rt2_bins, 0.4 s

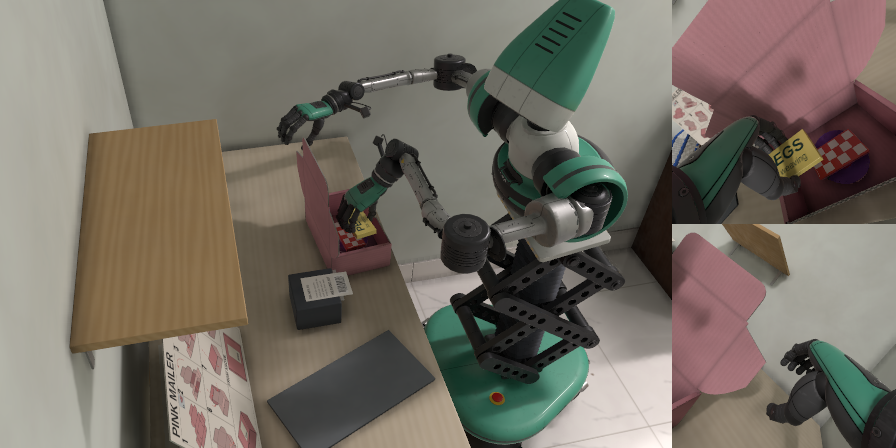R 599 -330 199, 58 27 -77, 69 33 64, 61, tips 14 9 124, 21 85 125, 4 85 125, -13 85 121, -27 87 110. L 490 -59 130, -1 1 -100, -99 -13 1, 49, tips 15 -14 124, 21 -79 126, 4 -78 125, -13 -77 121, -27 -75 109. Base. Camera 830 1180 1285, -16 -72 -67, -98 22 0

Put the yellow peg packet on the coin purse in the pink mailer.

0 128 128 128 128 128 128 94 128 128 128 128 128 128 128 128 128 128 128 128 128 128 128 134 87 84 128 128 125 164 128 128 128 128 128 128 128 128 128 128 128 128 128 128 128 128 128 128
